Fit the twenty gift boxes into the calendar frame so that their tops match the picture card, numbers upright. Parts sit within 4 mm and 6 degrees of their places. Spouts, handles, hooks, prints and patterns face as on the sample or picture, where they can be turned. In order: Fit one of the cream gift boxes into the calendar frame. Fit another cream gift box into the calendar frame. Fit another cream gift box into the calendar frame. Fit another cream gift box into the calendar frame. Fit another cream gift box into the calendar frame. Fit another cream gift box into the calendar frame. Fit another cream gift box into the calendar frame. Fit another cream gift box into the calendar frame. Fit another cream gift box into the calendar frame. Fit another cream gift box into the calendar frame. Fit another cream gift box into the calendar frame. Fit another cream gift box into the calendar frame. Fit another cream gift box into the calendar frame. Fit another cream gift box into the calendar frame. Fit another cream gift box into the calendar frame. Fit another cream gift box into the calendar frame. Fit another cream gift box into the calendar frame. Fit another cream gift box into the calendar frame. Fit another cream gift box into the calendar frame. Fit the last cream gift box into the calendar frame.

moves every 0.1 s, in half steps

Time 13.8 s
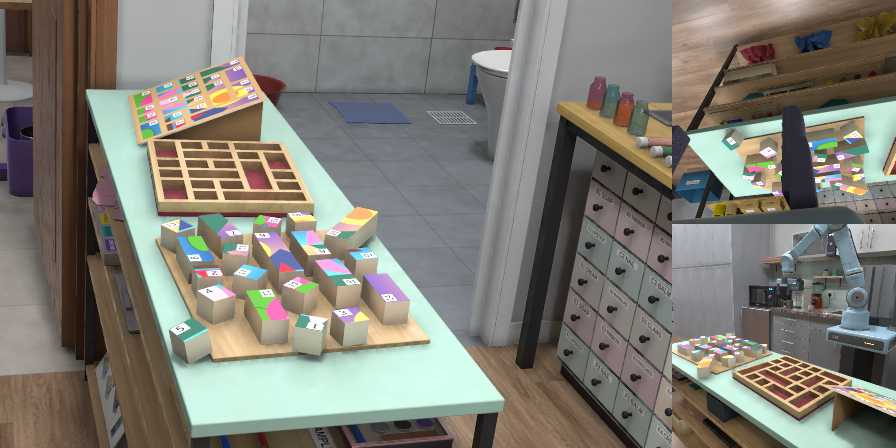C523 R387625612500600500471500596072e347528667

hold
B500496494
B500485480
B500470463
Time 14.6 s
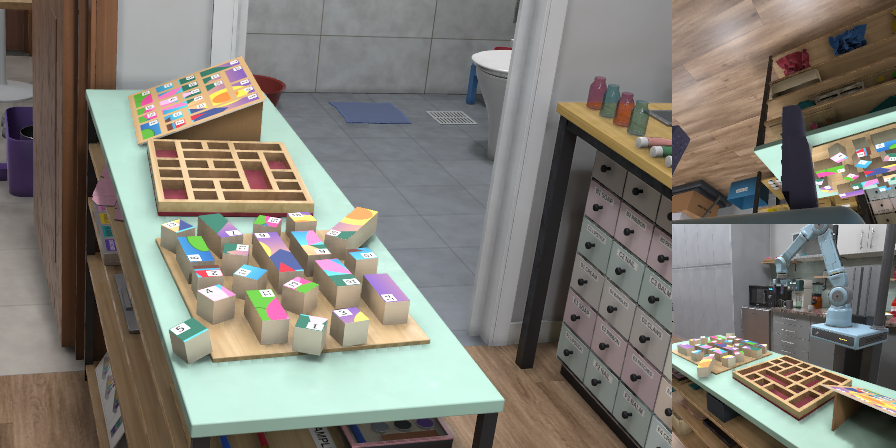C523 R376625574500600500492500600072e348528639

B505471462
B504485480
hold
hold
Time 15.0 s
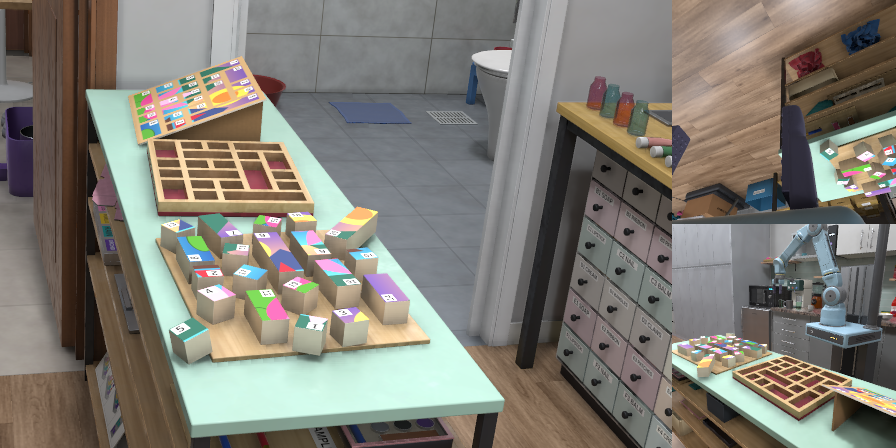C523 R373625566500600500497500600072e348528629

hold
hold
hold
hold
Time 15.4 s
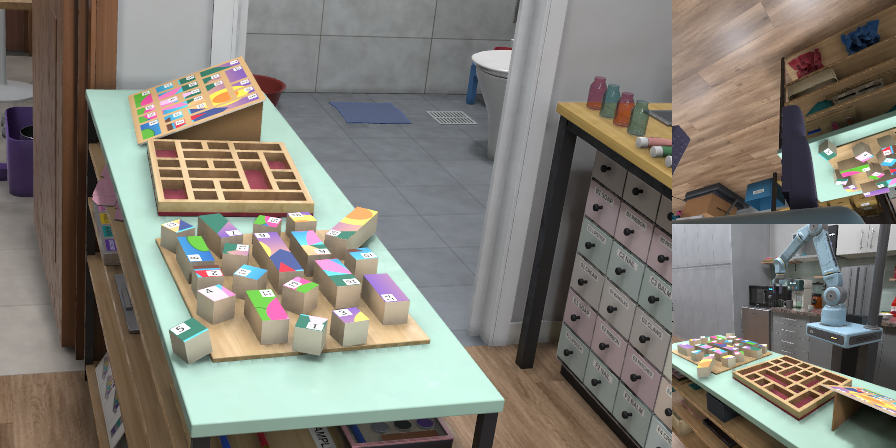C523 R373625566500600500497500600072e348528629

hold
hold
R500502500
R500512500e500512500
R500528500e500528500
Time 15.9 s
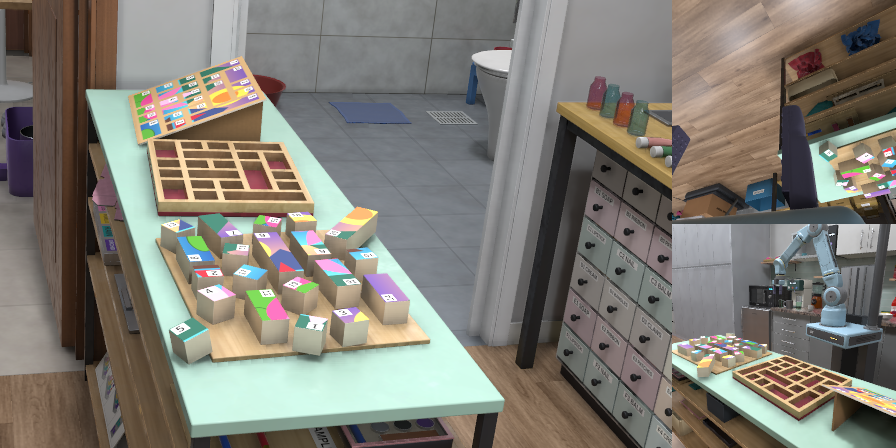C523 R373627566500600500497500600072e348528629

R500542500e500540500
R500546500e501544497
R500544500e500542500
R500532500e497538504
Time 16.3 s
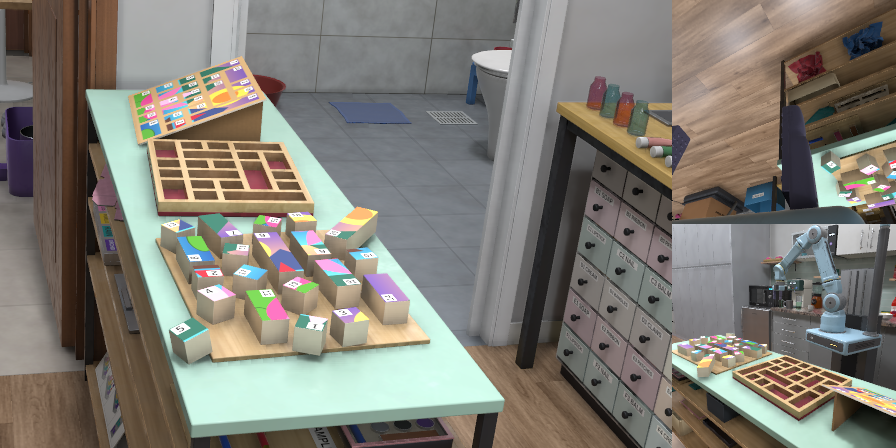C523 R373636566500600500497500600072e348538629

R500514500e498520505
hold
hold
hold
hold
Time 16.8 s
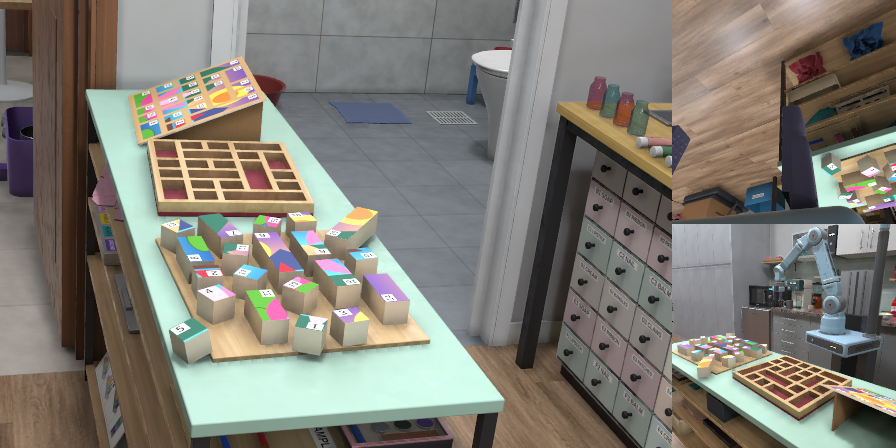C523 R373637566500600499497501600072e348540629

R507502501500498500477
R519506502499496498500
R546516504501492497500
R575526508502486495500
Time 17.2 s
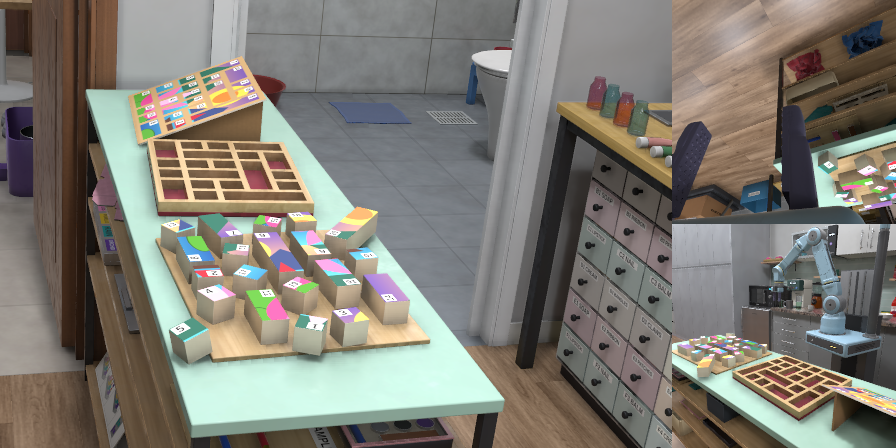C523 R377639567501600500494500600050e350541628

R604538512501478493500
R621546517500474491500
R629552519500474491500
R633554522502474490500
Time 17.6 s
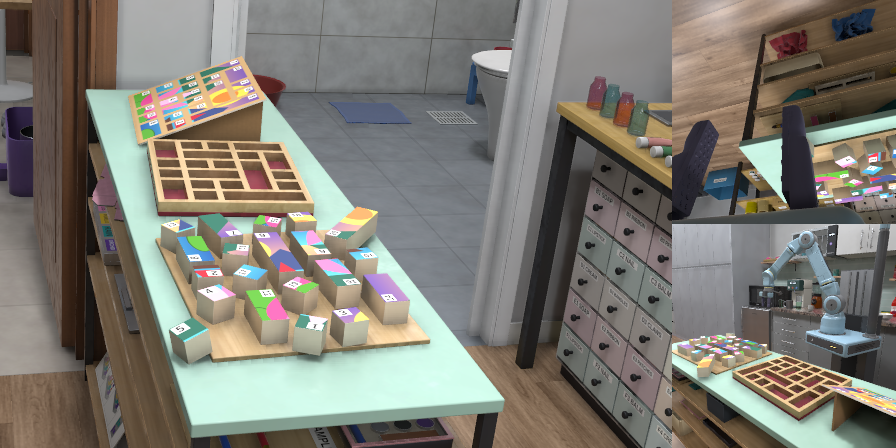C523 R402648570507600501476500597049e360546620

R631556523502474490500
R629554522503474492500
R630556526505472491500
R629556526505472491500
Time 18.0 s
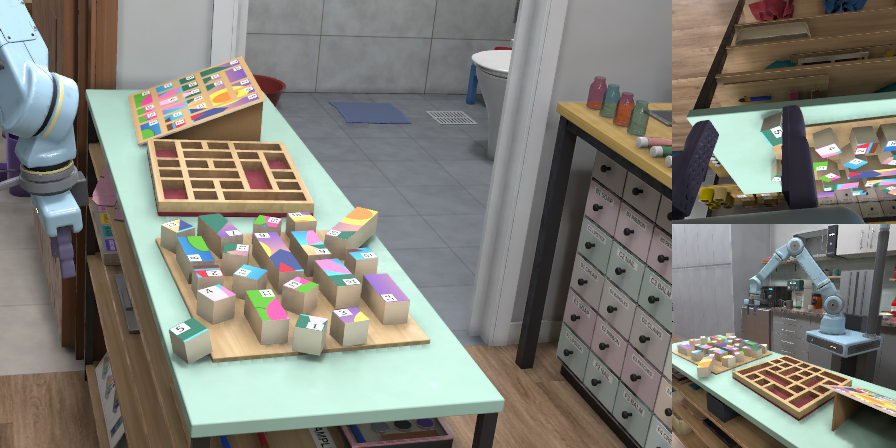C523 R431660576512599506457500590049e376557611

R627554527504474489500
R622554527505474491500
R605554524503476492500
R580550519502482495500
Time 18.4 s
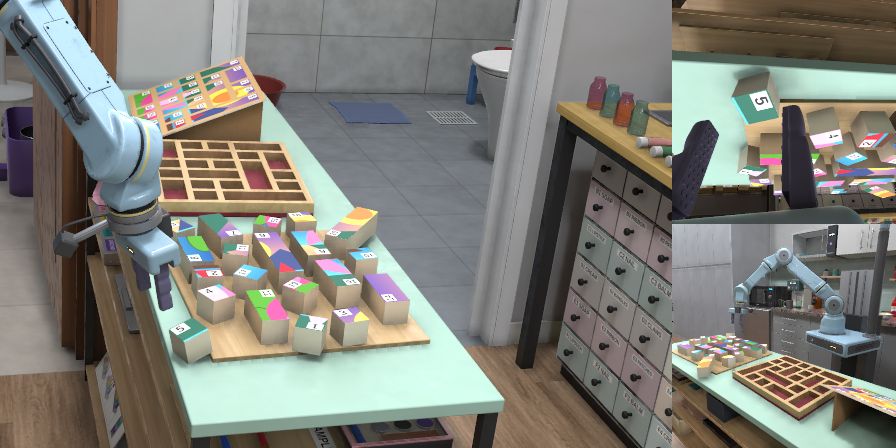C523 R457672582516598512440500580049e391572605

R553538512502490495500
R527530505501496497500
R507518501
R502508499
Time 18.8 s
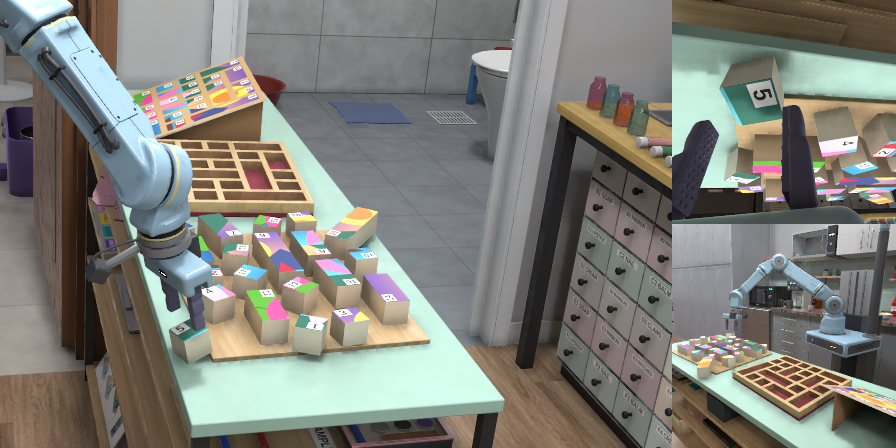C523 R464679584517597514436500577049e397579604

hold
hold
hold
R503506501
R505514502502500499500
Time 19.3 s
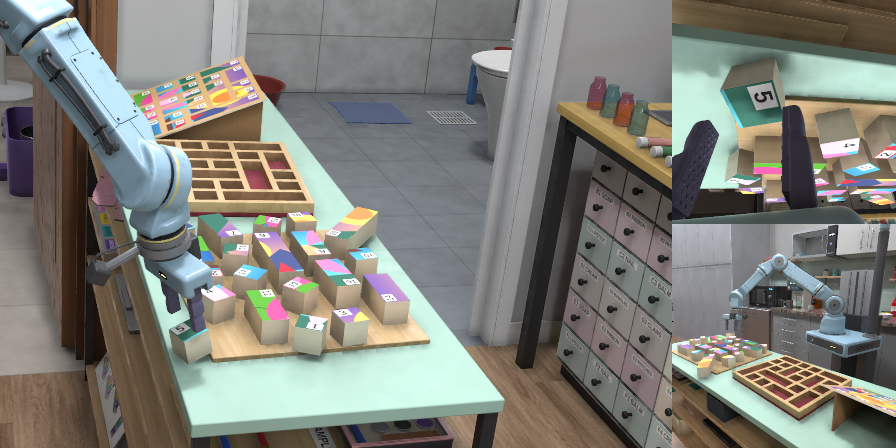C523 R465680584518597514436500577049e397580604

R506524504
R504528505
R506524504
R506518499500500500492
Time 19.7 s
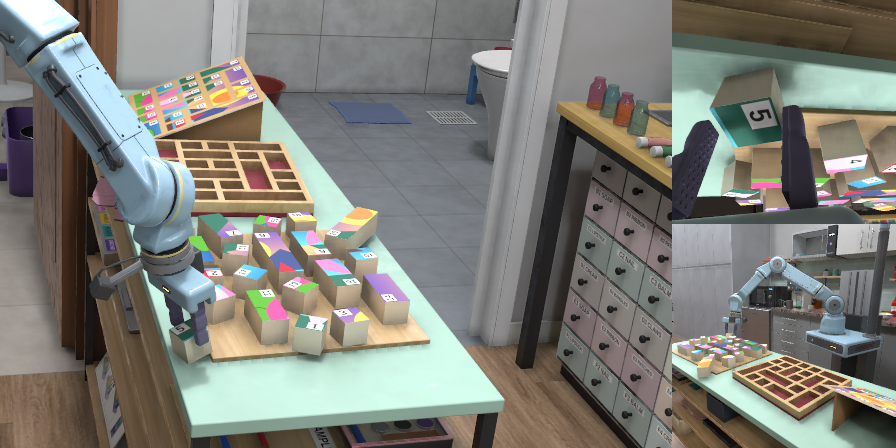C523 R466685585518597515436500577049e399583602

R504510498
R502506499500500500488
R502502499
R502502499500500500494
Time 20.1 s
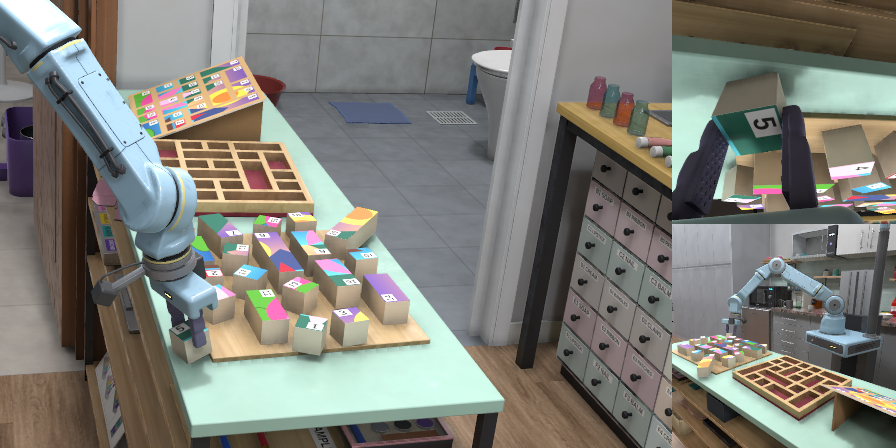C523 R466686584518597515436500577039e400585602

hold
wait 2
R500498500
R500492500
R500480500
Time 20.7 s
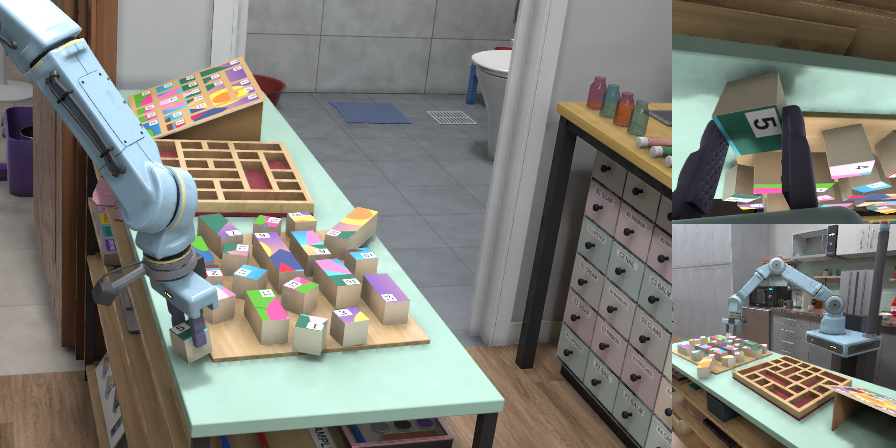C523 R467686584518597515436500577038e400584602

R500458500
R501436502
R502436508500502500500
R503448521500508500500
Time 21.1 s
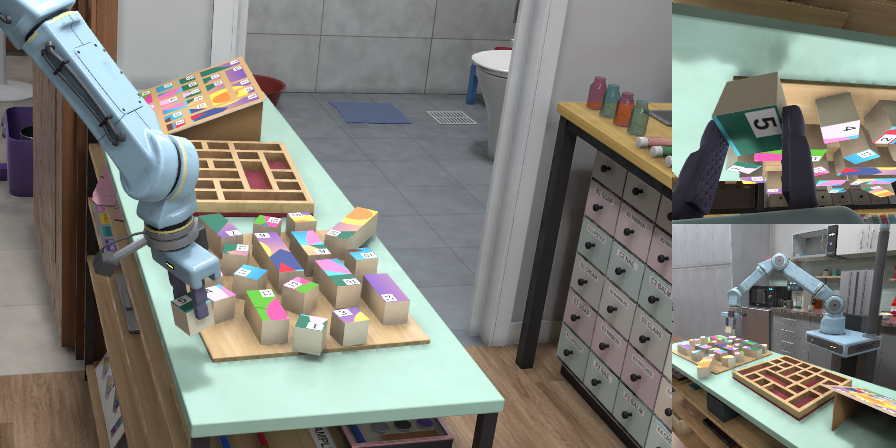C523 R467675585518597514437500578038e397578605

R505470547499516503500
R504486572499524503500
R506496595497530504500
R507500606497536504500
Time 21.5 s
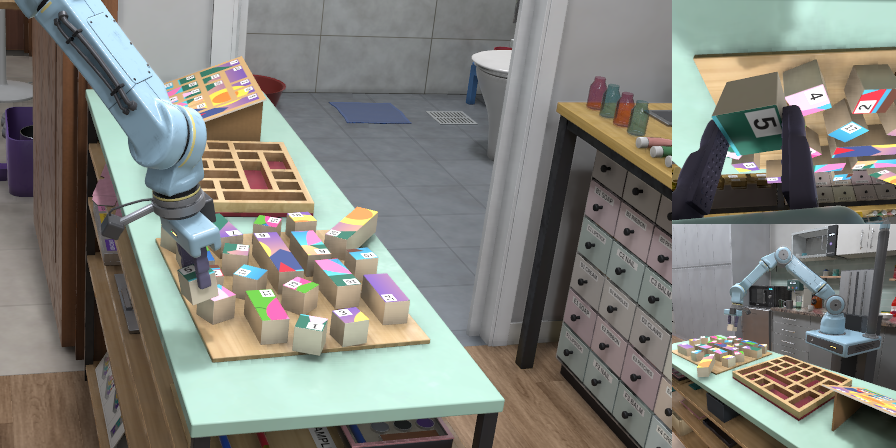C523 R468670599519598511451500587038e398570617

R508500612498538505500
R503500612498538505500
R502500615498536505500
R502500615500536504500
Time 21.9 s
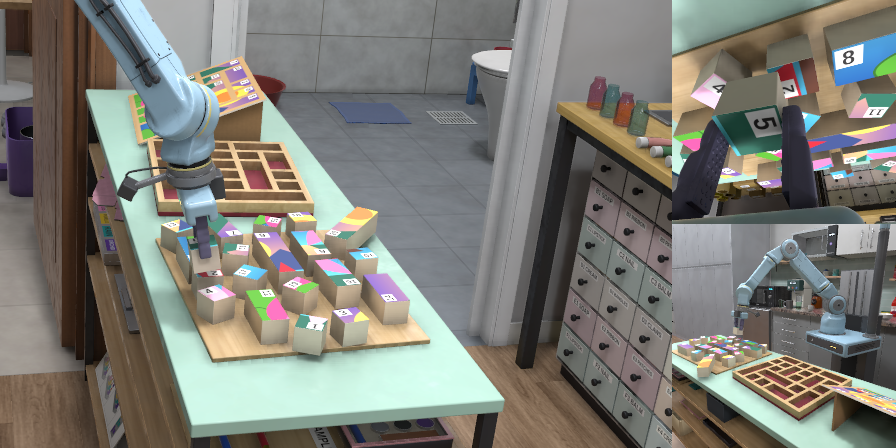C523 R468671624517598504477500597038e403564637

R501500617500538504500
R500498614497538504500
R500500618500538504500
R500500618500538504500
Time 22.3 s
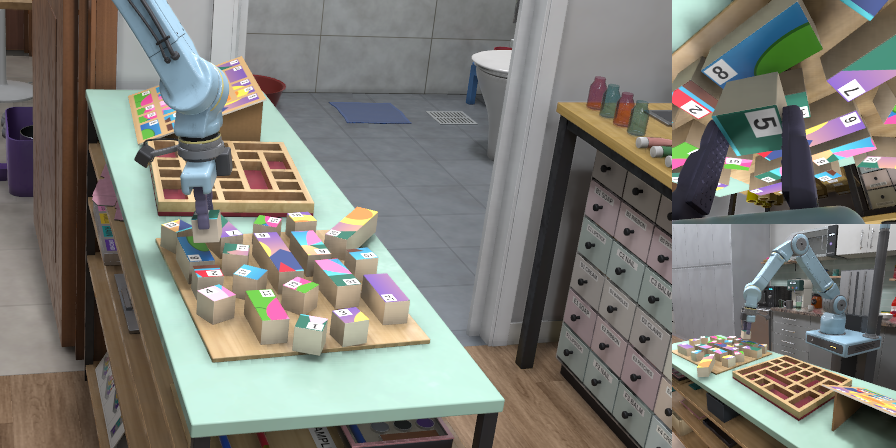C523 R468671650515599499506500600038e405561659

R499500621500538504500
R500500623500538504500
R499500621502538504500
R498500623502538504500
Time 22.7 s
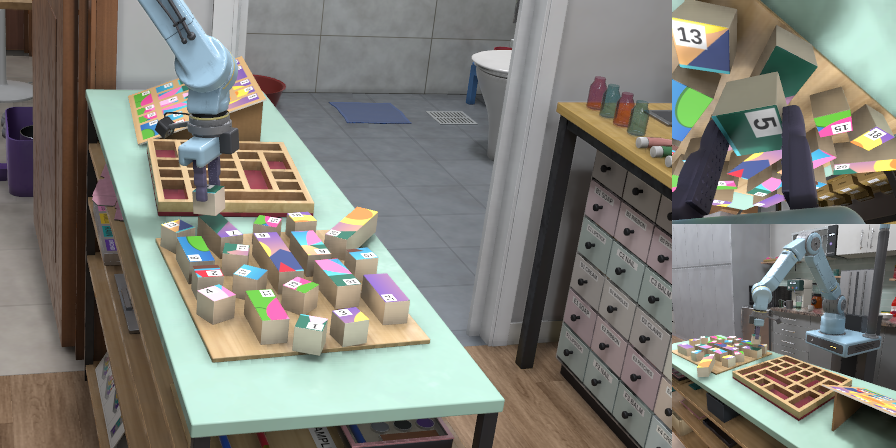C523 R468671677511599496535500594038e404563682

R497500622502536504500
R497500626502538504500
R498500628502538504500
R499500630504538503500
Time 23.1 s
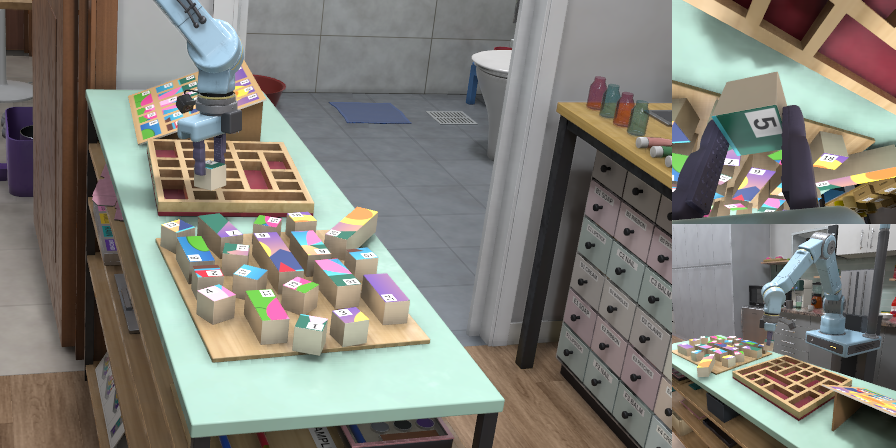C523 R467671704507600495560500580038e400568701

R500500629504538503500
R500500629504538503500
R499500630504536503500
R499500631504536503500
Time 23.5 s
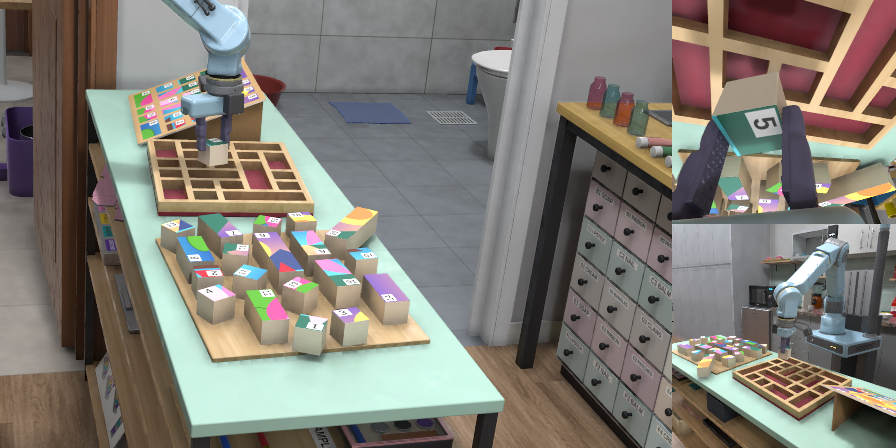C523 R466670732503600495580500560038e397577718

R501500635505538502500
R504500632504538500500
R503500630504536500500
R503504621504532500500
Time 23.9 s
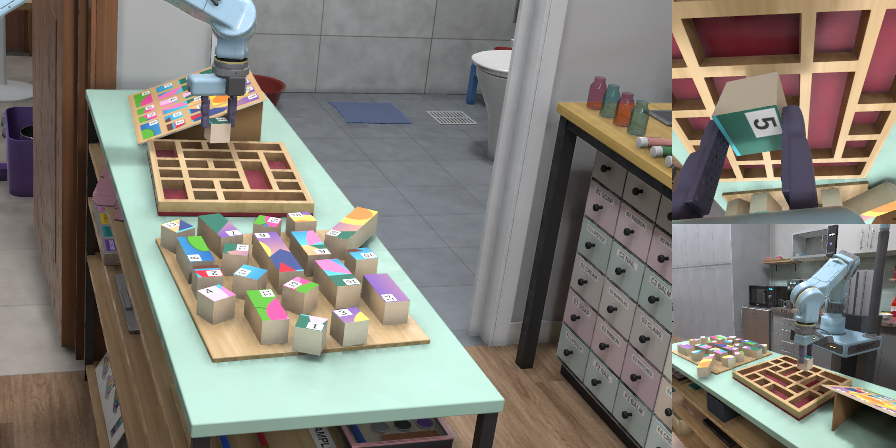C523 R466670762501600498594500535038e396591731

R504508591504526500500
R504516563503518501500
R505526533503510501500
R503532512
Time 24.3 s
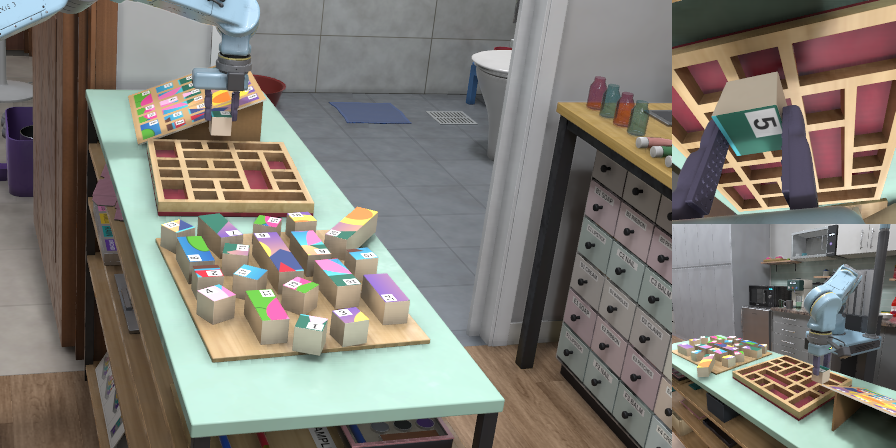C523 R466674777500600499598500521038e398604735

R503524501
R500514500
R500506500
hold
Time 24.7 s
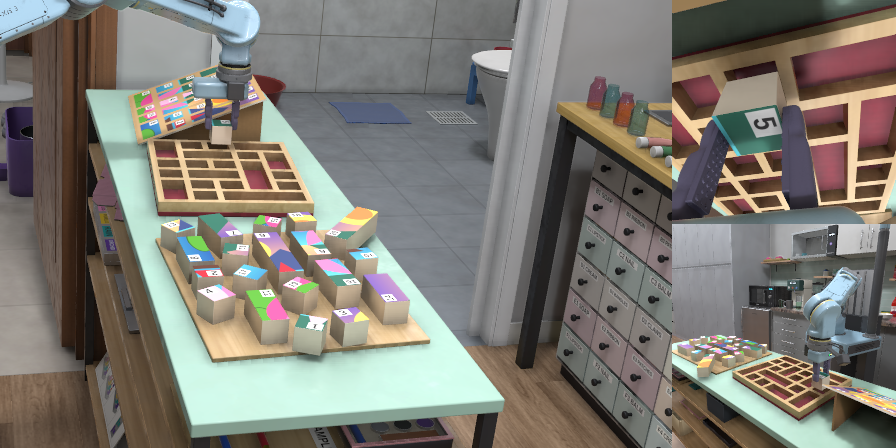C523 R466678777500600500598500521038e399606736

hold
hold
R500502500
R498506501
R496508502
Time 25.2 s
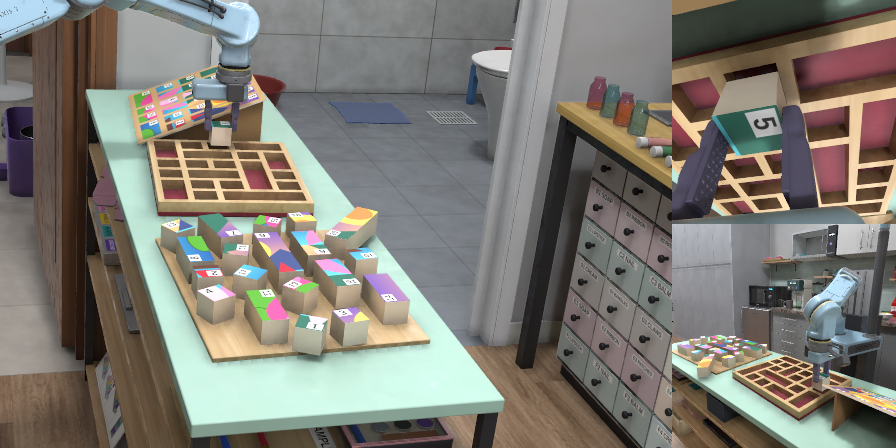C523 R466679777500600500598500521038e399607736

R496508502
R498506501
R500506500
R500506500
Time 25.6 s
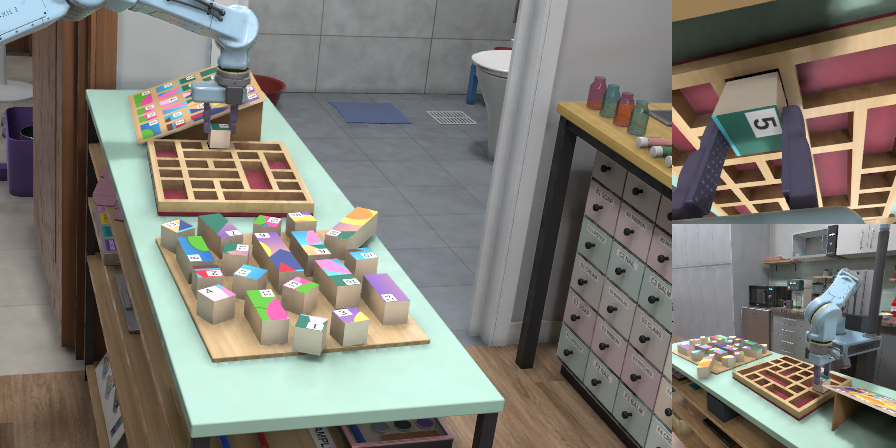C523 R466680778500600500598500521038e399607736

R500508500
R499508498
R499510498
R500510500
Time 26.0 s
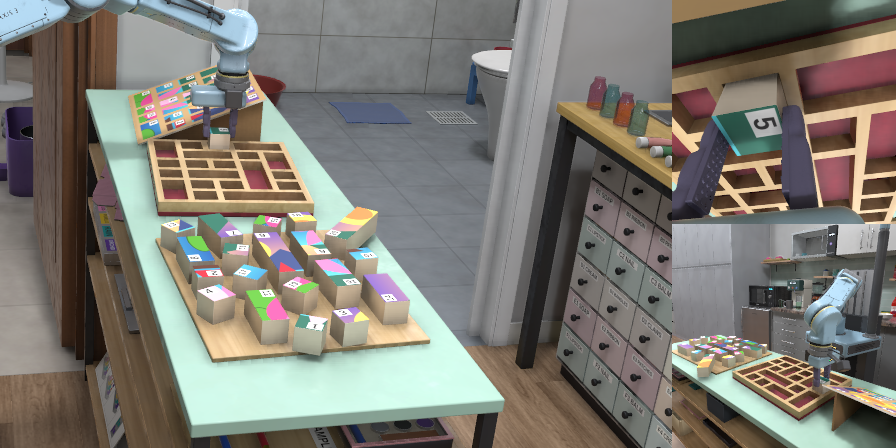C523 R466682777500600500598500521038e399608736

R500512500
R500510500
R500510500
R500508500
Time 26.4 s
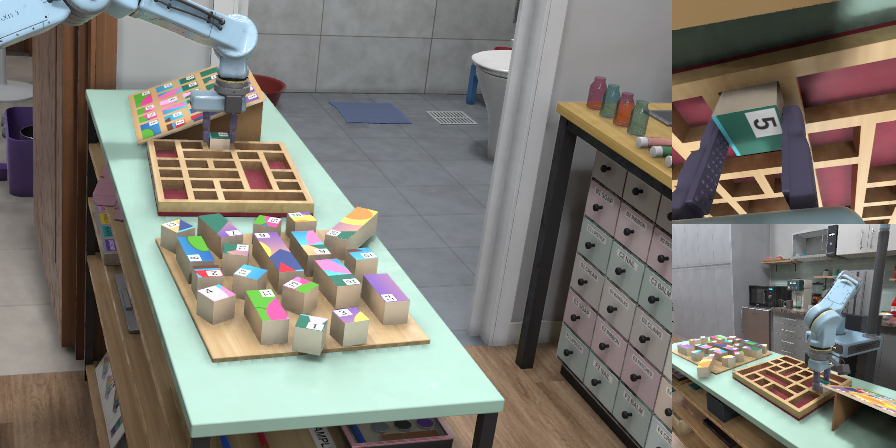C523 R466685777500600500598500521038e399609737

R500506500500500500510
hold
hold
hold
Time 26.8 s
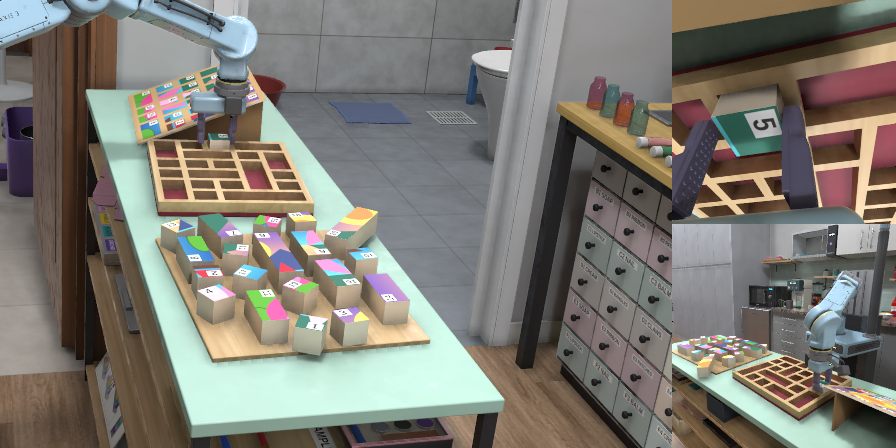C523 R466685777500600500598500521048e399610737

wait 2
R500492500
R502482499
R504462494
R506448484500502500500
